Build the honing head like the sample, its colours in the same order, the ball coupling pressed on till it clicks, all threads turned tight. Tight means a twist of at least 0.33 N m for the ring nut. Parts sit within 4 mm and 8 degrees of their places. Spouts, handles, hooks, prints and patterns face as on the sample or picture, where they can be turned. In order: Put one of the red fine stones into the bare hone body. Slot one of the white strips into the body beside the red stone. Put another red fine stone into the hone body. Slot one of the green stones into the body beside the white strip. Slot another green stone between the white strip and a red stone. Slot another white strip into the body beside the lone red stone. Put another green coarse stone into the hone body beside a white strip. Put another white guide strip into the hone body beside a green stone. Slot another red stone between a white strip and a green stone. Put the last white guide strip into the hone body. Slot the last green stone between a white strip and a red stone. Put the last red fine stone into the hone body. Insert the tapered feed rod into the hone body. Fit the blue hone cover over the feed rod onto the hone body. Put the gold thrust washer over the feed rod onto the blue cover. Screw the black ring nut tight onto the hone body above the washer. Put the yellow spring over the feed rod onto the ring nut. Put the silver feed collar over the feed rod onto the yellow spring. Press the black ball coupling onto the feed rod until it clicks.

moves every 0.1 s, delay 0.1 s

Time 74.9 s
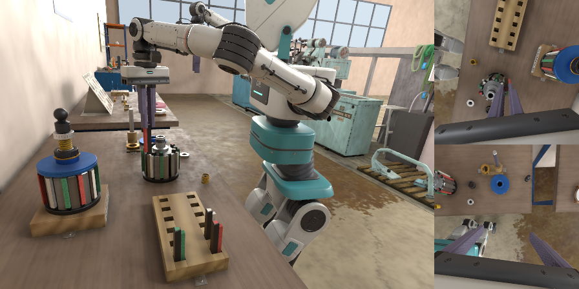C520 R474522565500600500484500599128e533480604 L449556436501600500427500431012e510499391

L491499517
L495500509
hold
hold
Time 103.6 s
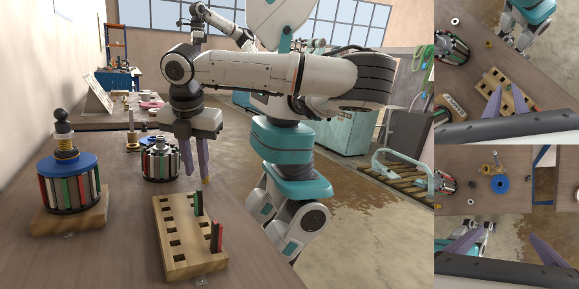C520 R474522565500600500484500599128e533480604 L493571387507596526597500474027e559508353

L506511498482459499500e505508498
L506510498486468498500
L505511499491479498500
L503515500495489498500
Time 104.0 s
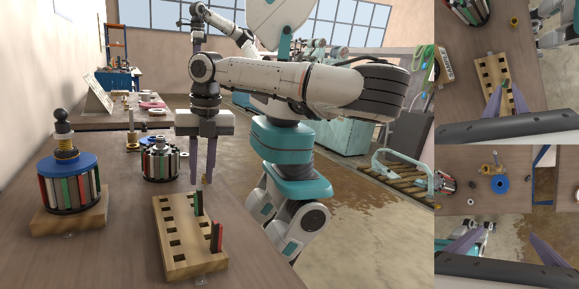C520 R474522565500600500484500599128e533480604 L495576386498600503596501528027e564512351

L501516500
L500512500
L500507500
L501503500
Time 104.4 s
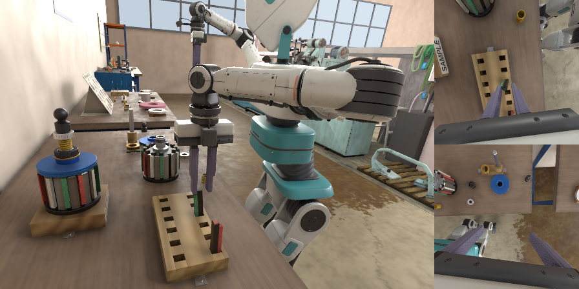C520 R474522565500600500484500599128e533480604 L495582386500600500594500534027e562513352

hold
hold
L500500500500500500481
hold
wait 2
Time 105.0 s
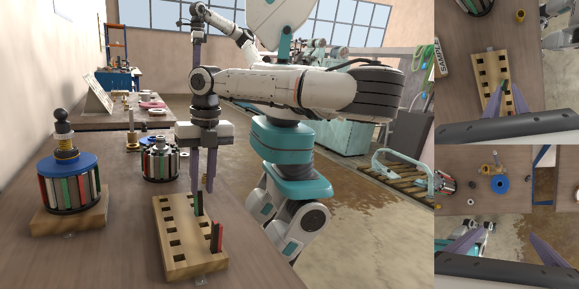C520 R474522565500600500484500599128e533480604 L495582386500600500594500534027e562513351

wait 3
L500500500500500500495
hold
hold
L500493500
L500486500
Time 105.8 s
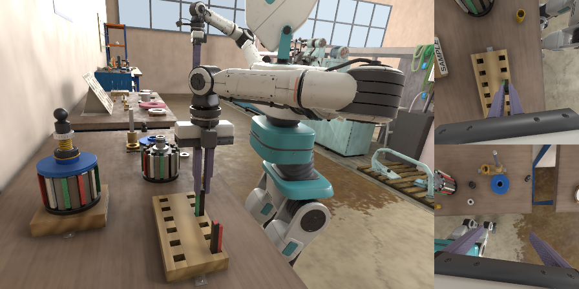C520 R474522565500600500484500599128e533480604 L495582386500600500594500534012e562513351

L500480500
L499477502500501500500
L496480510500505500500
L492485520500511500500
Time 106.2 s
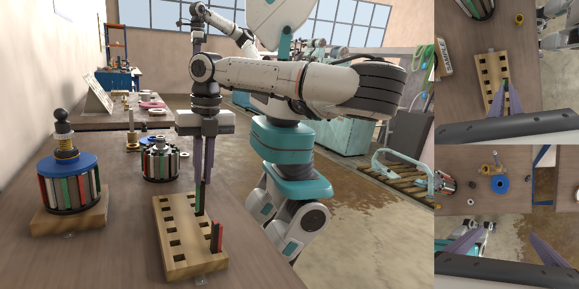C520 R474522565500600500484500599128e533480604 L495573387500600500595500533012e561510352

L488487534500518500500e475478511
L484487546500525500500
L481485554500529500500
L479485558501531500500
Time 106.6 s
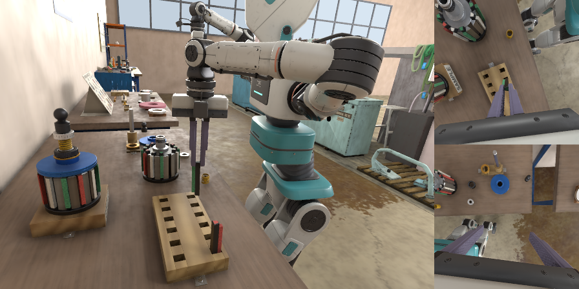C520 R474522565500600500484500599128e533480604 L490567403500600499600500502012e546500360

L478484559501532500500
L478484560501533500500e457480536
L478484560501533501500e460482539
L477484559501532501500
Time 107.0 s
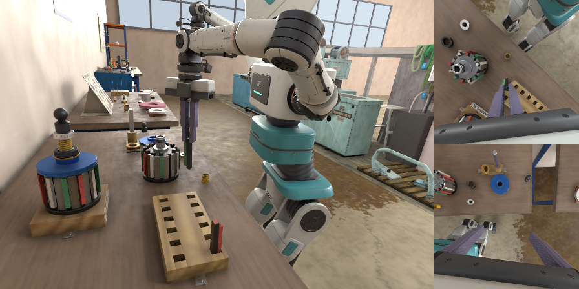C520 R474522565500600500484500599128e533480604 L482561426501600499591499459012e531493371

L471484555501532500500
L465484551501532500500
L459485544501530501500
L457487535500527502500
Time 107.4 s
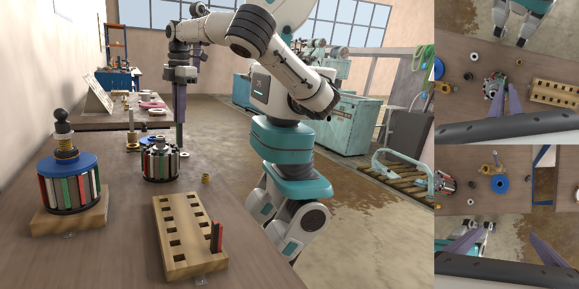C520 R474522565500600500484500599128e533480604 L470554452501600500561499420012e514490392

L462491525500521501500
L470497517500516501500
L481507508500509502500
L490515502500504501500
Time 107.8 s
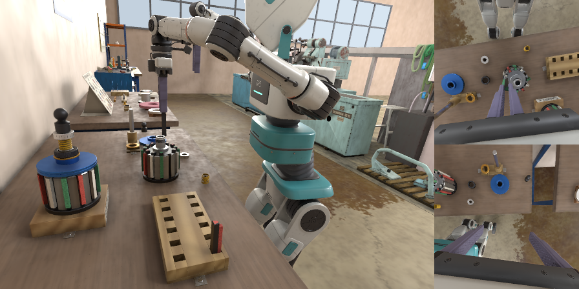C520 R474522565500600500484500599128e533480604 L453551465501600500529499404012e504494412

L496513499
L499509499
L500504500
hold
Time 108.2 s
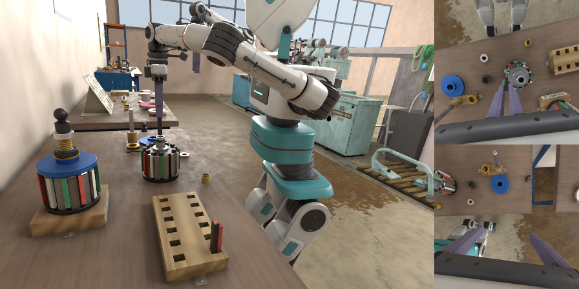C520 R474522565500600500484500599128e533480604 L451556465500600500527499404012e503496412

hold
L500504499
L499509499
L499512499
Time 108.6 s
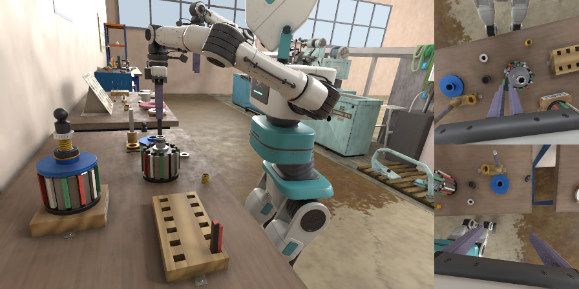C520 R474522565500600500484500599128e533480604 L451558465500600500527499404012e503496412

L500513499
L500518500
L500523499
L501529499
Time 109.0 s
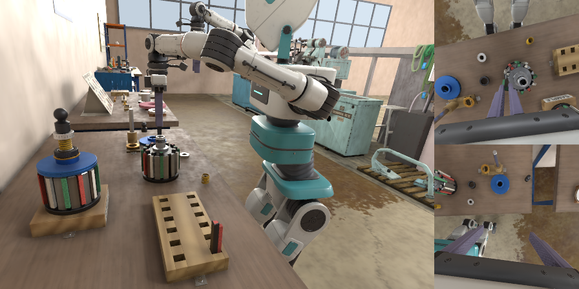C520 R474522565500600500484500599128e533480604 L451565465500600499527499404012e502499411

L501532500
L501529500
L500522499
L500514500
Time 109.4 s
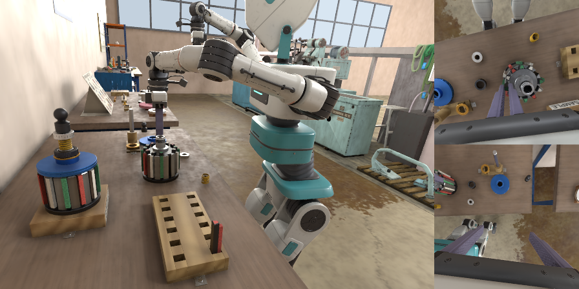C520 R474522565500600500484500599128e533480604 L451578465500600500527500404012e501505409

L500508500
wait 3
L500500500500500500510
hold
hold
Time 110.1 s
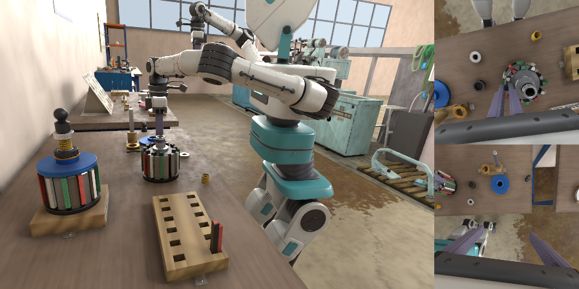C520 R474522565500600500484500599128e533480604 L451581465500600500527500404012e500507409

hold
hold
hold
L500497500
L500491500
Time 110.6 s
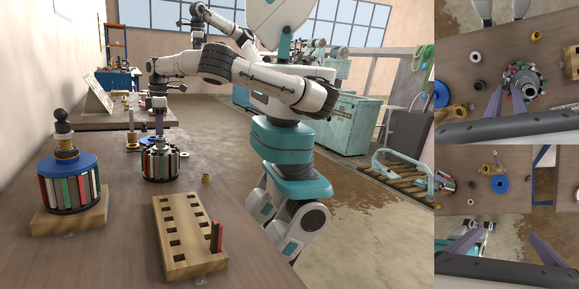C520 R474522565500600500484500599128e533480604 L451581465500600500527500404022e500507409

L500480500e504488501
L500468500e506482502
L501461498
L503461496500502500500
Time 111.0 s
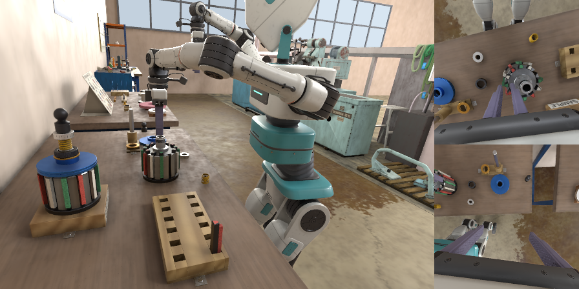C520 R474522565500600500484500599128e533480604 L451570465500600500527500404022e502500409

L506468487500505500505
L512479475500509500500
L519491463500514500500
L524501452500519500500
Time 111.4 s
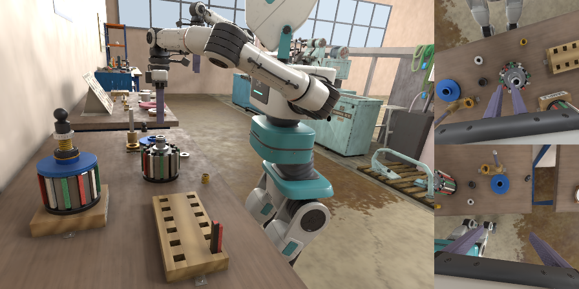C520 R474522565500600500484500599128e533480604 L454559459500600500519500402022e505496404

L527507447500521499500
L528509445500522499500
L528510445500522499500
L528511445500521499500e538514457
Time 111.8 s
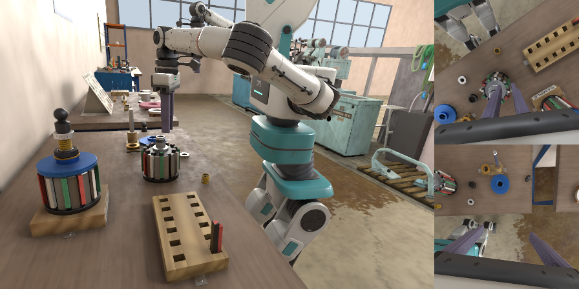C520 R474522565500600500484500599128e533480604 L465561436499600500488500401027e517499381

L528511445499521499500e540514462
L528510445499522499500e542516466
L528510445500522499500e545518469
L528510444500522499500e545519474
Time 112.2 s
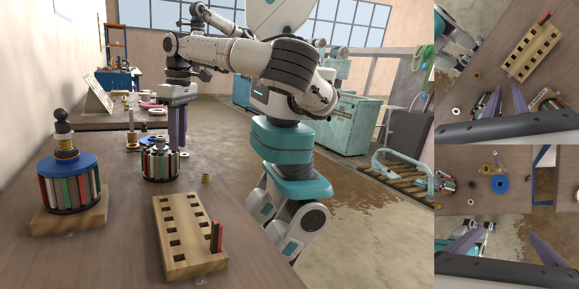C520 R474522565500600500484500599128e533480604 L477565411499600500457500410027e535506363

L528510444499522499500e547519478
L528510445499522500500
L528510445499522500500
L527511445499522499500
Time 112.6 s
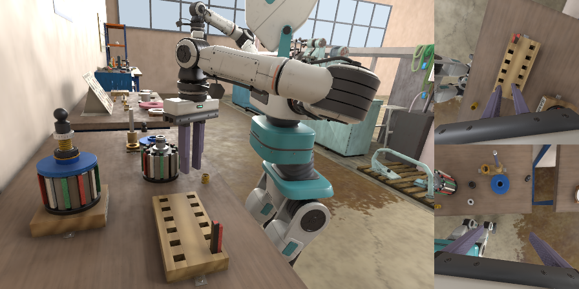C520 R474522565500600500484500599128e533480604 L489570386499600501429500429027e556515352

L526510448499521499500
L524508453500519500500
L520508461499516500500
L514508471499512499500
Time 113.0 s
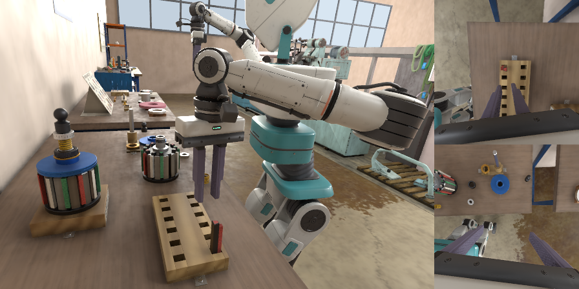C520 R474522565500600500484500599128e533480604 L500574363500600501411500455027e573523349

L508511482499507499500
L503516492499503500500
L501516499500501500481
L500510501500500500500
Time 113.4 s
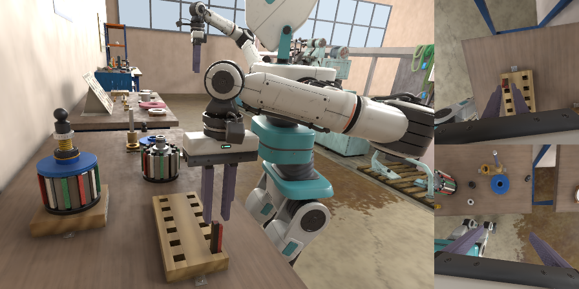C520 R474522565500600500484500599128e533480604 L505579354500600500406500466027e578526350

L499504500
hold
L500500500
hold
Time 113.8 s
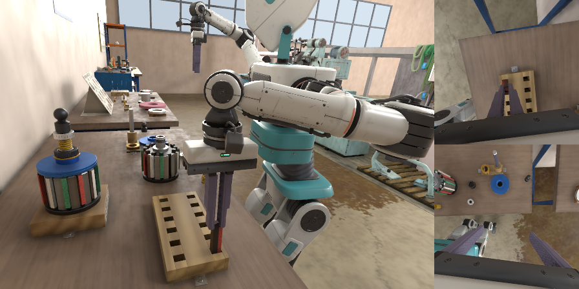C520 R474522565500600500484500599128e533480604 L505582354500600500406500466012e579526350

L500500500500500500495
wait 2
L500493500
L500486500
L500479501
L499476503500501500500
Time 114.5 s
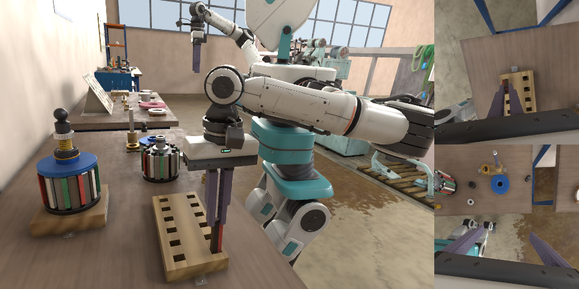C520 R474522565500600500484500599128e533480604 L505578354500600500406500466012e578525350

L494480511500504500500
L489486522500508500500
L483489536500513500500
L478488547500517500500e470483502
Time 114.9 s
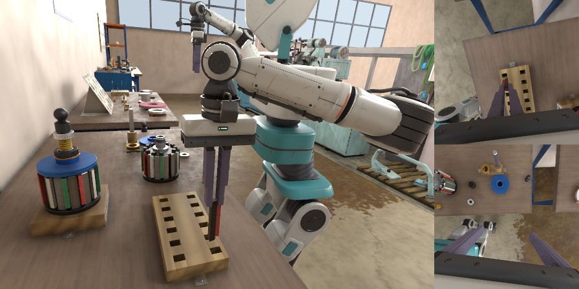C520 R474522565500600500484500599128e533480604 L502571359500600500404500472012e574523349

L474487554500520500500e464479504
L473486557500521500500e458478508
L472487559501521500500e454479512
L472486559501521500500e453480516
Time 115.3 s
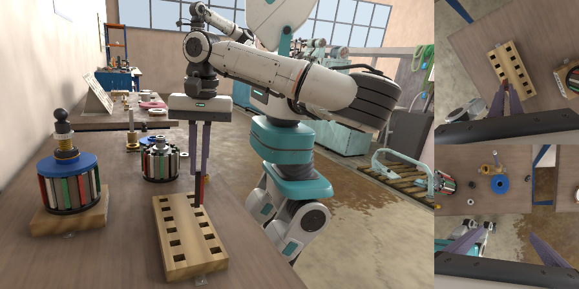C520 R474522565500600500484500599128e533480604 L490565386500600499400500505012e553512353

L472486559501521500500e452480521
L472487559501521501500e453481526
L472489558500522501500e454483531
L472490558500522500500e455486535
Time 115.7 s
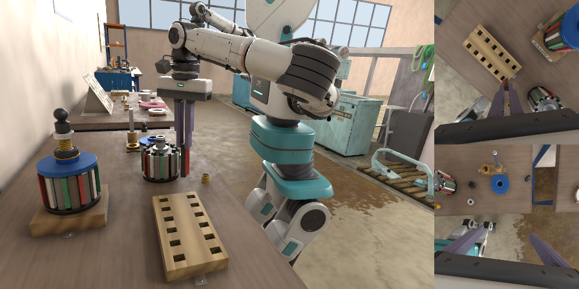C520 R474522565500600500484500599128e533480604 L480560409500600500406501533012e536506362

L474492556501520500500e459489537
L476496551501518501500
L480498541500515501500
L485499530500511501500
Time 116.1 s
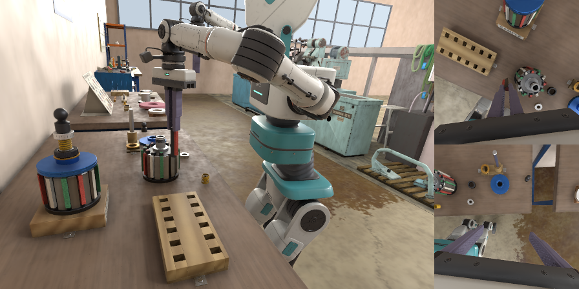C520 R474522565500600500484500599128e533480604 L469556434501600500420501560012e518501379

L491499518501507501500
L496499509
L498500504500501500500
hold
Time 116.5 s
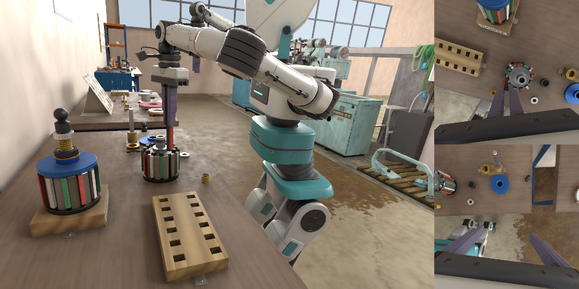C520 R474522565500600500484500599128e533480604 L465556443500600500428500569012e512500386

hold
hold
hold
hold
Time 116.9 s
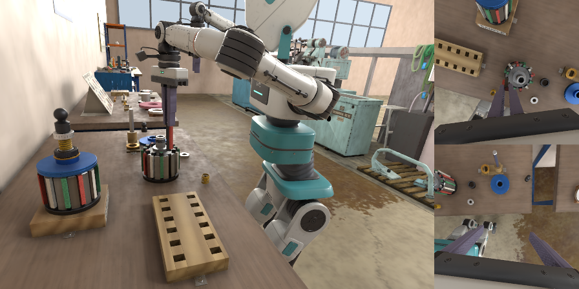C520 R474522565500600500484500599128e533480604 L464556444500600500428500570012e512500387

L500504500
L500509500
L500511500
L500512499
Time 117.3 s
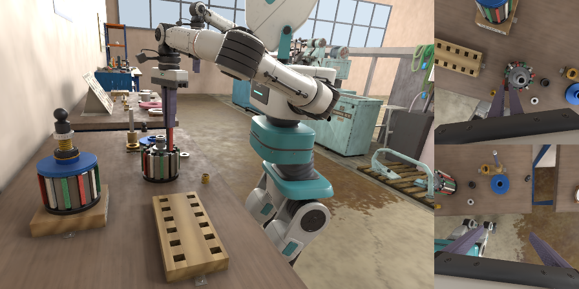C520 R474522565500600500484500599128e533480604 L464558444500600500428500570012e512501386

L500518500
L500524500
L500529500
L500532500e499512496
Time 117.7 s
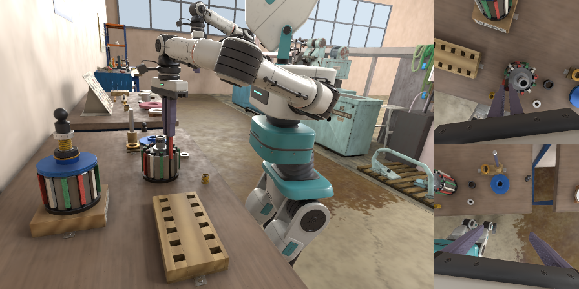C520 R474522565500600500484500599128e533480604 L464566443500600500428500570012e511505385

L500529500e499510497
L501522500e499508498
L500514500
L500508500
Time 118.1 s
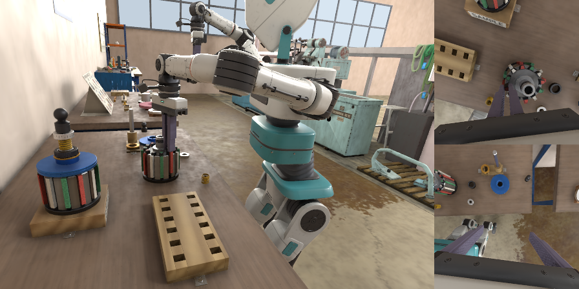C520 R474522565500600500484500599128e533480604 L464579443500600500428500570012e510510384

L500503500
hold
hold
L500500500500500500510
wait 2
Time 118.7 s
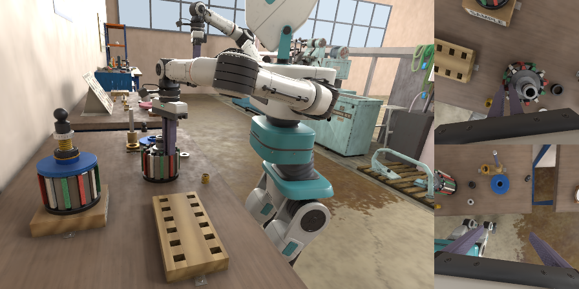C520 R474522565500600500484500599128e533480604 L464581443500600500428500570012e510511384

hold
hold
hold
L500497500
L500492500
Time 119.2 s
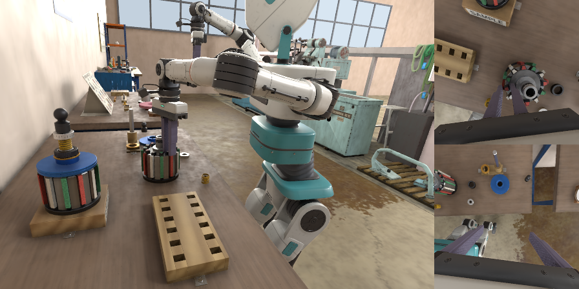C520 R474522565500600500484500599128e533480604 L464581443500600500428500570022e510511384

L500484500
L500477499
L500477493
L500484484
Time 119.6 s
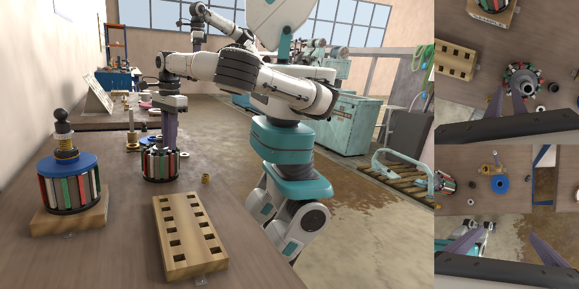C520 R474522565500600500484500599128e533480604 L464575443500600500428500570022e511508384

L500492478
L500497476
L500499480
L500500487
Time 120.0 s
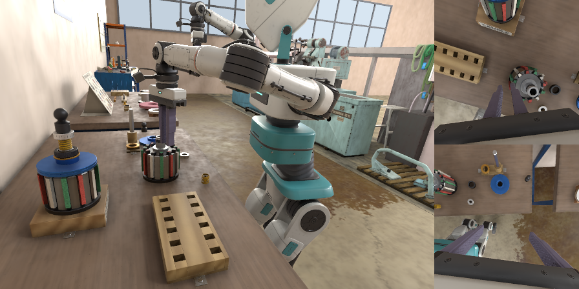C520 R474522565500600500484500599128e533480604 L464570435500600500428500570022e515507379

L500501494
hold
L500500500
hold
